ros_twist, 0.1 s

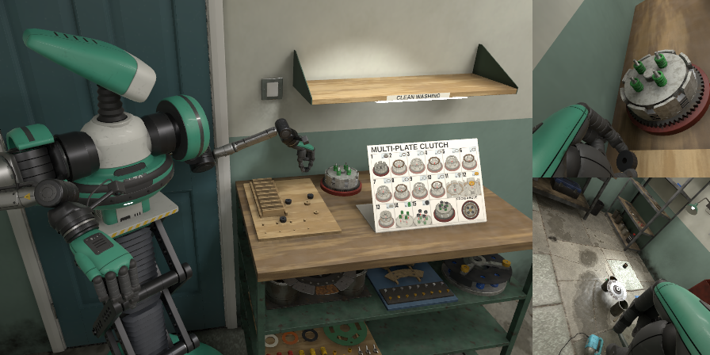R 485 -203 278, 13 2 -99, 97 21 13, 5, tips 15 32 125, 16 61 126, 7 43 74, -10 40 66, -21 39 59. L 39 746 88, 3 4 -100, -4 -100 -4, 9, tips 15 -30 124, 16 -62 125, 6 -45 63, -10 -42 57, -22 -41 51. Base. Camera 1076 -389 801, -67 59 -44, 66 75 0

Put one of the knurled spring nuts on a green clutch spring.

right_twist: {linear: {x: 0.000, y: 0.000, z: 0.000}, angular: {x: 0.00, y: 0.00, z: 0.00}}
right_gripper: {position: 0.005}
right_thumb: {thumb_x: 0.000, thumb_y: 0.000, thumb_z: 0.000}
right_index: {index_x: 0.000, index_y: 0.000, index_z: 0.000}
right_middle: {middle_x: 0.000, middle_y: 0.000, middle_z: 0.000}
right_ring: {ring_x: 0.000, ring_y: 0.000, ring_z: 0.000}
right_little: {little_x: 0.000, little_y: 0.000, little_z: 0.000}
left_twist: {linear: {x: 0.119, y: 0.194, z: 0.114}, angular: {x: 0.12, y: -0.12, z: 0.08}}
left_gripper: {position: 0.000}
left_thumb: {thumb_x: 0.000, thumb_y: 0.000, thumb_z: 0.000}
left_index: {index_x: 0.000, index_y: 0.000, index_z: 0.000}
left_middle: {middle_x: 0.000, middle_y: 0.000, middle_z: 0.000}
left_ring: {ring_x: -0.005, ring_y: -0.016, ring_z: -0.016}
left_little: {little_x: -0.005, little_y: -0.013, little_z: 0.000}
cmd_vel: {linear: {x: 0.000, y: 0.000}, angular: {z: 0.00}}
